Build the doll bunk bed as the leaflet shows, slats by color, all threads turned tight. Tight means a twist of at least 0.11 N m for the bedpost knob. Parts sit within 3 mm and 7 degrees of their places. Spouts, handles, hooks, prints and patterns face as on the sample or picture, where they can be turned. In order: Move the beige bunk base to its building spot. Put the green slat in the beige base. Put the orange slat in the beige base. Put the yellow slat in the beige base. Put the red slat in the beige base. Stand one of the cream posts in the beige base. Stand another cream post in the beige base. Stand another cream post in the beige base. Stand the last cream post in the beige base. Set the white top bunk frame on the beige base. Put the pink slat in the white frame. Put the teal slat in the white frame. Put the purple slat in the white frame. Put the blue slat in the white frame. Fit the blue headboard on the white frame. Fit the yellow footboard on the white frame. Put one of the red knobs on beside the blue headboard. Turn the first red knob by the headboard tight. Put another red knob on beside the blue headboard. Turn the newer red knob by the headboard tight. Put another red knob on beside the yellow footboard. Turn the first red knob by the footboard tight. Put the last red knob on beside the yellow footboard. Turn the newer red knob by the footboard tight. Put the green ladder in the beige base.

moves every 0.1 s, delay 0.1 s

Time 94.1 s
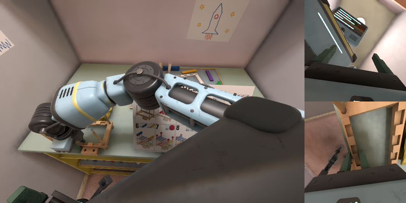C549 R418629299500600501503499600024e492550308 L459555247518402509407486534110e455620166 E470550

R500452501
R500441500
R501435501
R504435504500499500500
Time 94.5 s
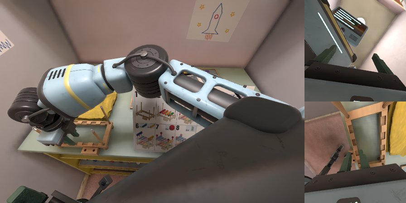C549 R418607299499600501503499600024e494536311 L459555247518402509407486534110e455620166 E470550

R512441515500497500500
R522450527499495500513
R531469540499494500500
R538486548500492500500
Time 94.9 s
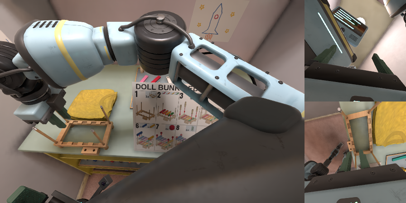C549 R425583308498600501498499600033e504525319 L459555247518402509407486534110e455620166 E470550

R541498551500491499500
R541503552500491499500
R541506552500491500500e539501520
R541506552500491500500e539502517
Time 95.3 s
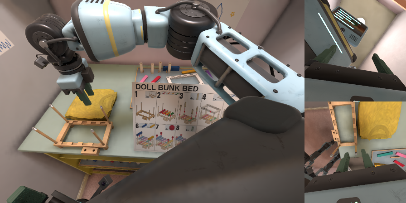C549 R442582330499600501485499599037e522526329 L459555247518402509407486534110e455620166 E470550

R541505552500491500500
R542507551500492499500
R544505550500491500500
R546506546500491500500
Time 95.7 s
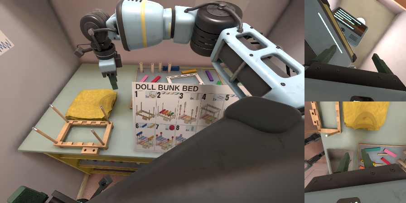C549 R460584352499600501472499596037e538528335 L459555247518402509407486534110e455620166 E470550

R549506544500491500500
R552505541500490499500
R555506537501490499500
R556506533501490500500e540502500
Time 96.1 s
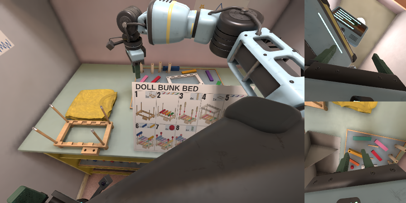C549 R482587371500600500458500591037e554531337 L459555247518402509407486534110e455620166 E470550

R559506528500490500500e540500498
R561505524500490500500
R562505520500491500500
R564507516500491500500
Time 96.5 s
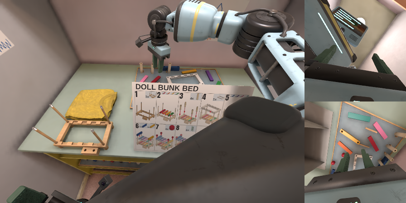C549 R508590382499600501445499584037e572533335 L459555247518402509407486534110e455620166 E470550

R565506512500491500500
R565506508500491500500
R565505506500491499500
R566505504500491499500
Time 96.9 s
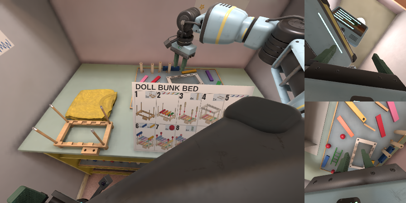C549 R536592387499600501435499576037e591535329 L459555247518402509407486534110e455620166 E470550

R566506503500491500500
R566506503500491500500
R566507503500491500500e527502482
R565509503500491499500
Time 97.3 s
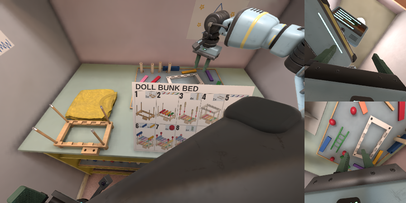C549 R565595389500600500425499566037e605538321 L459555247518402509407486534110e455620166 E470550

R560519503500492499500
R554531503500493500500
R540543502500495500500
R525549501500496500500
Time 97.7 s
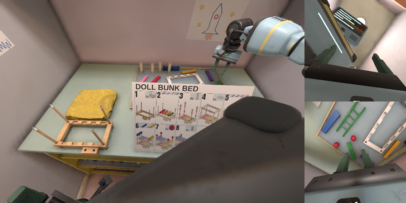C549 R590605390500600500418500557037e611541316 L459555247518402509407486534110e455620166 E470550

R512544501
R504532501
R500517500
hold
